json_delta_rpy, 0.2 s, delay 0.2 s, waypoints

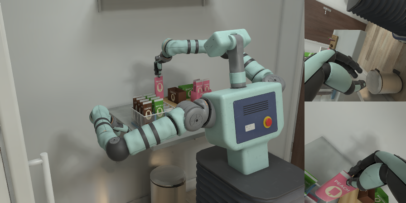R 604 75 262, 7 1 -100, 100 -4 7, 0, tips 12 34 105, 20 45 106, 5 46 105. L 433 376 21, 32 -16 -93, 23 97 -8, 13, tips 12 -27 104, 21 -53 105, 5 -52 105. Base. Camera -855 918 701, 83 -45 -33, -49 -87 -2

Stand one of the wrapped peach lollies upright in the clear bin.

{"right": {"position": {"x": 0.1, "y": -0.7, "z": -23.8}, "rotation": {"roll": -0.3, "pitch": 0.1, "yaw": 1.9}, "thumb": {"thumb_x": 2.1, "thumb_y": 16.6, "thumb_z": -6.6}, "index": {"index_x": -2.2, "index_y": -7.7, "index_z": -3.3}, "middle": {"middle_x": -0.5, "middle_y": -6.2, "middle_z": -3.2}}, "left": {"position": {"x": 0.1, "y": -0.2, "z": 0.0}, "rotation": {"roll": -0.1, "pitch": -0.1, "yaw": 0.0}, "grip": 0.18, "thumb": {"thumb_x": -0.1, "thumb_y": 0.0, "thumb_z": 0.0}, "index": {"index_x": 0.0, "index_y": -0.1, "index_z": 0.0}, "middle": {"middle_x": 0.0, "middle_y": -0.2, "middle_z": 0.1}}, "base": {"forward": -0.1, "left": 0.0, "turn_left": -0.1}}
